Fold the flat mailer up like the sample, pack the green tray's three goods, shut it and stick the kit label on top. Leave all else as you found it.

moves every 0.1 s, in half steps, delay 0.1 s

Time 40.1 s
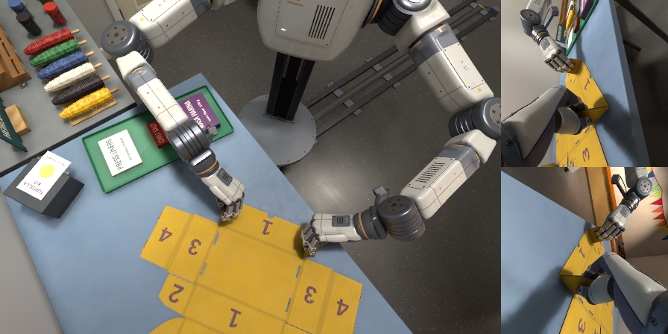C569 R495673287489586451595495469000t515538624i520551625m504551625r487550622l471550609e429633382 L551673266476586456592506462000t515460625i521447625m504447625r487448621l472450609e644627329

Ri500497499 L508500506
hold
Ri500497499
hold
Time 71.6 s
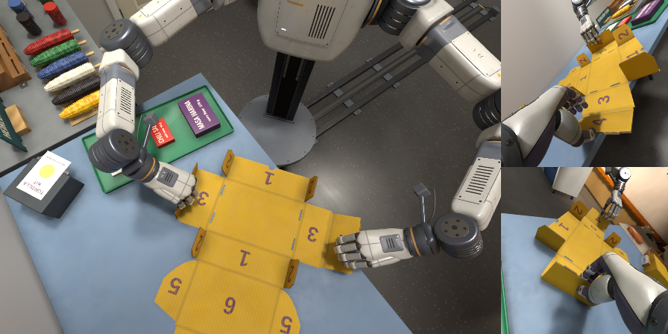C569 R469668298498600501595502468000t515538624i523549625m504551624r487551622l472553610e430630380 L573667264479598497597521510043t516481624i521423625m504423625r488423622l472420609e651616332

R527504489507504523500t502519493i498493497m500498499r501497499l501497499
R526504490505504514500t500499500i501500500m500501500r500501500l500501500 Lt507491499
R523504490t500498500i504502500m500502500r500502500l500502500
R520506492500502497500t500497500i501505500m500505500r500505500l499505500 Lt505493499
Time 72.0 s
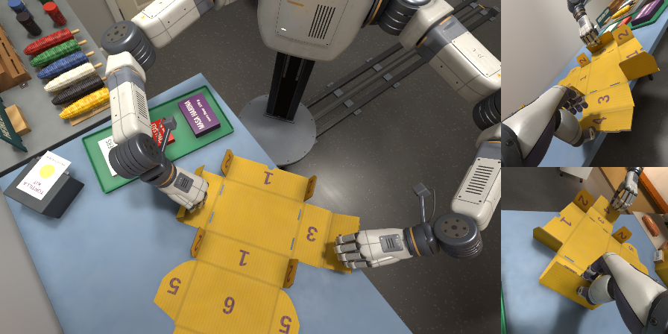C569 R472668297486599505593515467001t515534625i522550625m504551624r488552622l472555611e433628376 L572668264479598497597521510040t517479624i521423625m504423625r488423622l472420609e651616332

R516506494496502490500t501493499i501514501m500512501r500514500l500515499 Lt503495499
R516504494495504486500t501482498i501523501m500518500r500524500l500525498 Lt502497500
R514504495494504484500t502481497i499519500m500515500l502522498 Lt501499500
R513504494494506484500t502484497i498514500m500514500l501511499e492510512 Lt500501501
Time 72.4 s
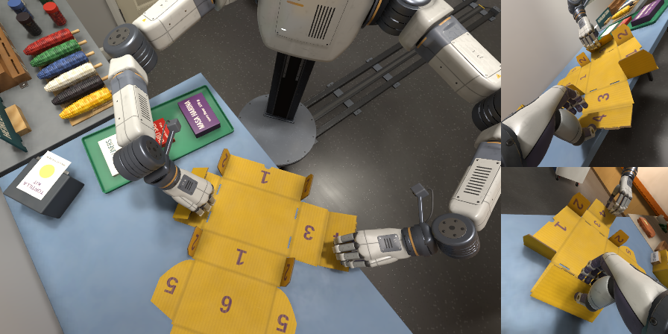C569 R476669295493600503593507465038t514516624i523570625m504568625r487573622l472578609e433630376 L572668265478598498597522510038t519476624i521423625m504423625r488423622l472420609e650617332

R512504495494506484500t502491498i498507500 Lt499502500
R512504495492508483500t501497499l499498500 Lt499503501
R514506495492510483500t501502500 Lt499504500
R516506494494510484500t501506501 Lt499504500
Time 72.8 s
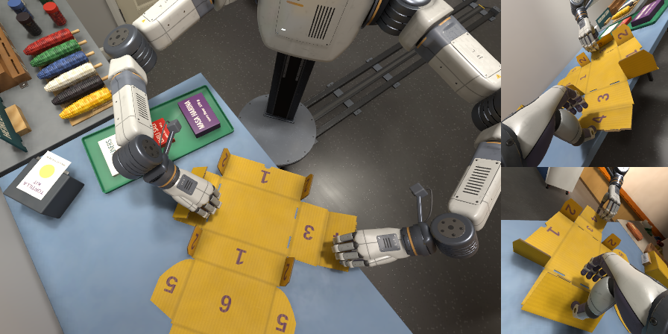C569 R479670294505600498591495460055t515507622i521577625m504576625r487577622l473579609e432633379 L571668265478598498597522510041t517479624i521423625m504423625r488423622l472420609e650617332

R517508492494510487500t501507501m500501500 Lt499504500
R517508492494510487500t501507501 Lt499503500
R519512491495510488500t500508501 Lt499502500
R519514491496510490500t500508501
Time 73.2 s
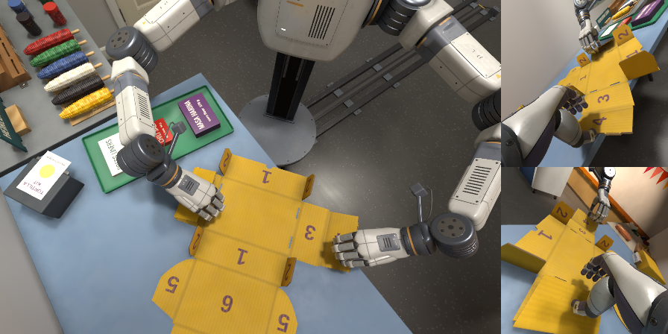C569 R482671293512599494588486455051t516511623i521577625m504577625r487577622l472579609e431636381 L571668265478598498597522510045t516483624i521423625m504423625r488423622l472420609e651617332

R520520490495510491500t500507501
R516520491493510493500t500506501 Lt499500501
R513520494495510494500
R510520493497510494500
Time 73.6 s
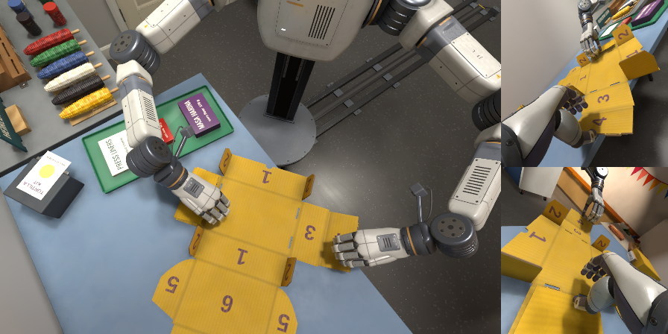C569 R486674291517598489584480449044t515518625i521577625m504577625r487577622l472579609e431640383 L571668265478598498597522510046t515484625i521423625m504423625r488423622l472420609e651617332

R506518495499508496500t500501500
Rt500499500
R499492496499506499500
R496474493499514499500t499498499 Lt499499499
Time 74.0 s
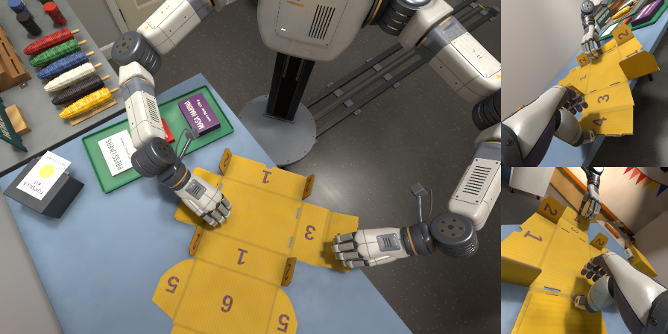C569 R487676290519598488581478446043t516519625i521577625m504577625r487577622l472579609e432641383 L571668265478598498597522510046t515484625i521423625m504423625r488423622l472420609e651617332

R489452494500518500500t499498499
R477432499499514501500t499497499e480462508 Li500499500m500499500r500499500l500499500
R467422506t499497500e477458510 L500498500t500509500i500491500m500491501r500492500l501494500
R458422511500502500500 L501496499501502501500t500511500
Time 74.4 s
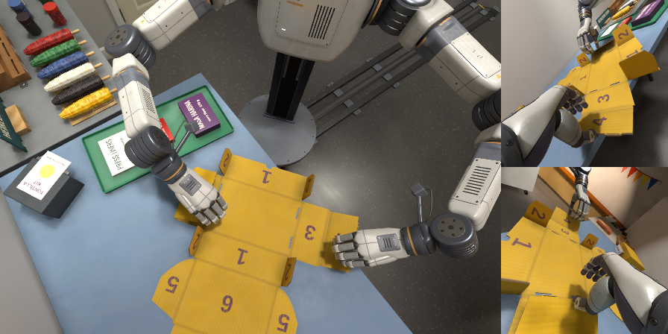C569 R483664290517597485575477438046t515516624i521577625m504577625r487577622l472579609e428635385 L571668265478598498597522510048t514484624i521421625m504422625r488421622l472419610e651617332

R491442505508504506500 L503490494501504501500t501509500m500493500r500493500
R549470491516506518500 L505484493500506503500t501503500i500498500l499497500
R596506480522506524500t500502500 L505474493500510503500t501499500l499498500
R612528477520506525500 L503464494501514501500t500499500
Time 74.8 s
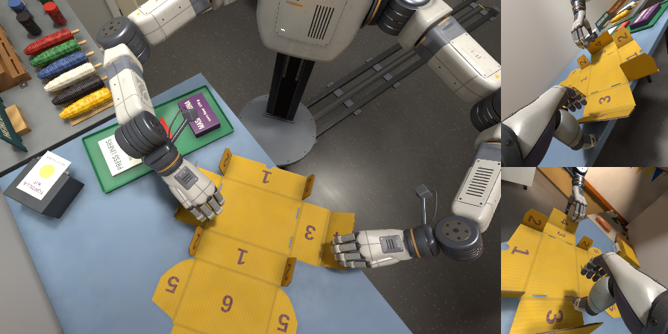C569 R489657289508600494575490434047t515515624i521577625m504577625r487577622l472579609e431628378 L572665264476597499597524506063t515493624i521415625m504415625r488414622l472413609e649617331

R597550482515506516500 L497458497500516500500
R580568490e544516462 L493456501499516499500
R557568494e528524483 L494464503499512499500
R537550496 L496474501500508500500
